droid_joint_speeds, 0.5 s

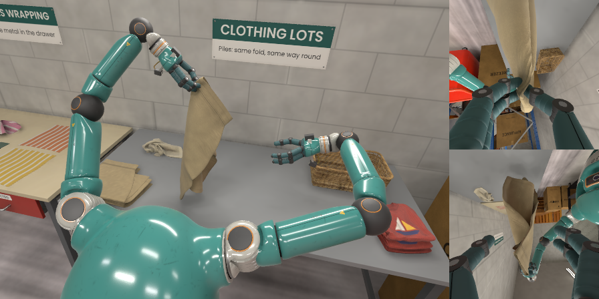R joints 138 103 -100 85 -4 84 11, 479 -288 336, 0 95 -31, -100 0 1, 92, tips 0 -55 145, 12 54 146, -12 54 146. L joints 157 55 -65 58 -47 93 56, 482 18 547, 12 -71 -69, 98 -2 19, 0, tips 0 5 145, 12 -11 147, -12 -12 146. Torso joints 359. Base. Camera -359 -259 828, 84 17 -52, 22 -97 4

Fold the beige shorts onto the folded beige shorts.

[0.00, 0.00, 0.00, 0.00, 0.00, 0.00, 0.00, 0.27, 0.000, 0.000, 0.000, 0.000, 0.000, 0.000, 0.000, 0.000, 0.000, 0.00, 0.00, 0.00, 0.00, 0.00, 0.00, 0.00, 1.00, 0.000, 0.000, 0.000, 0.000, 0.000, 0.000, 0.000, 0.000, 0.000, 0.000, 0.000, 0.000, 0.000]
